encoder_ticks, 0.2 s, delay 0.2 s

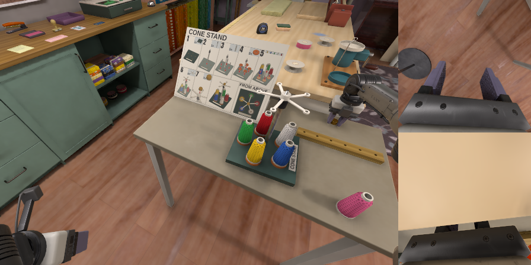R joints 95 75 -113 35 -74 80 -161, 388 -825 14, 0 0 -100, -87 -49 0, 27. L joints 104 48 -105 128 78 -71 58, 455 165 79, 30 -12 -95, -41 -91 -1, 66. Torso joints 497. Base. Head -32 47. Camera 228 -42 527, 58 -36 -73, -53 -85 0
3126,2900,758,2448,1205,2961,217,27,3226,2599,857,3503,2934,1243,2707,66,497,0,0,2048,1685,2582

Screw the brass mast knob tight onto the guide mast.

3235,2952,771,2586,1105,3023,253,23,3226,2599,857,3503,2934,1243,2706,66,497,0,0,2048,1685,2582
